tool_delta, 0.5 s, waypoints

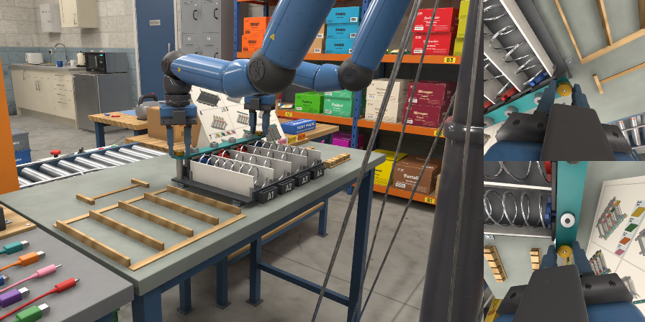R 61 270 1343, 0 100 0, -91 0 42, 34. L -167 268 1064, 0 100 0, -98 0 -21, 34. Base. Camera 1219, 0 27 96, 100 -1 0

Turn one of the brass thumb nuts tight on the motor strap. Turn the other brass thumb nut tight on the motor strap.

R501500500500500505466 L500500500500500506466 B500500500
